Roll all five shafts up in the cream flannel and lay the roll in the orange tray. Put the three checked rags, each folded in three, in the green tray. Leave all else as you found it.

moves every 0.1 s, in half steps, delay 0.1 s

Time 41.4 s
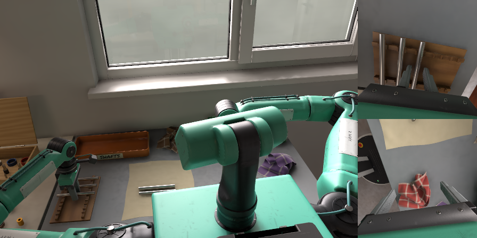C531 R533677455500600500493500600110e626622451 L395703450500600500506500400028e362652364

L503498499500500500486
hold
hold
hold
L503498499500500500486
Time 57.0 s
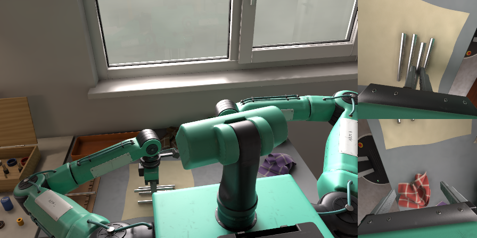C531 R533677455500600500493500600110e626621451 L470700448500600499506499400011e386660412

L505526497
L501516498502500501500
L501510498
L501504498
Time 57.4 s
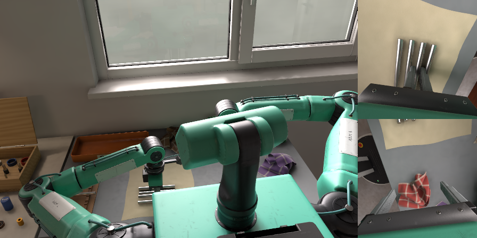C531 R533677455500600500493500600110e626621451 L471707448500600500506500400011e388664412

hold
hold
hold
L501500498500500500510
L501500498500500500505
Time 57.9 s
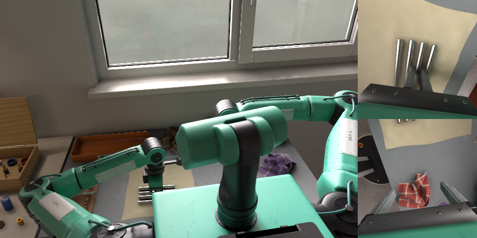C531 R533677455500600500493500600110e626621451 L471707448500600500506500400011e388664412

hold
L500498500500500500497
hold
L501500498
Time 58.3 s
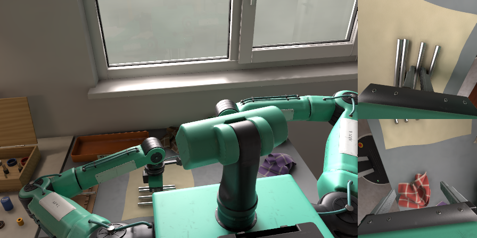C531 R533677455500600500493500600110e626621451 L471707448500600500506500400014e388664412

hold
hold
hold
L501500498500500500503
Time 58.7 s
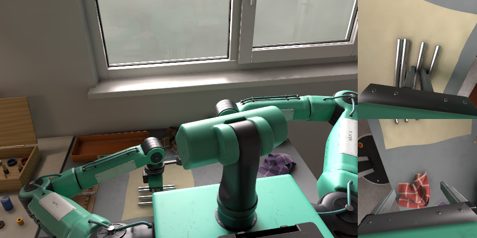C531 R533677455500600500493500600110e626621451 L471707448500600500506500400014e388664412

L501500498500500500503
hold
L501500498500500500497
hold
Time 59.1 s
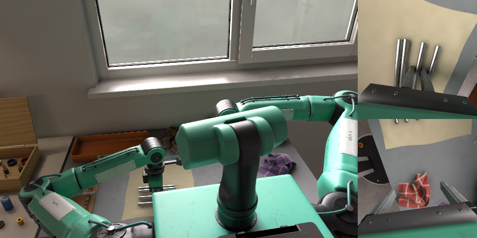C531 R533677455500600500493500600110e626621451 L471707448500600500506500400017e388664412

hold
hold
hold
L501490498
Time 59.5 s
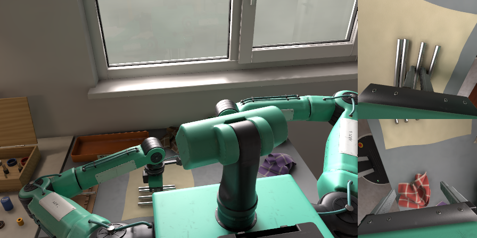C531 R533677455500600500493500600110e626621451 L471707448500600500506500400014e388664412

L501478498500500500503
L494462498
L482452498500500500505
L449448501
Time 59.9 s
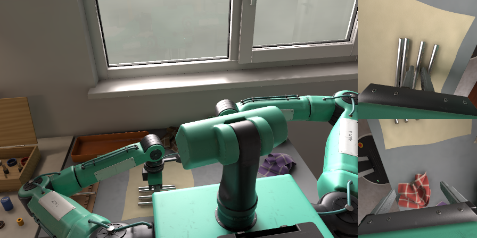C531 R533677455500600500493500600110e626621451 L471703448500600500506500400017e387662412

L422450502
L411468503
L411486503500500500503
L410494505e459486437
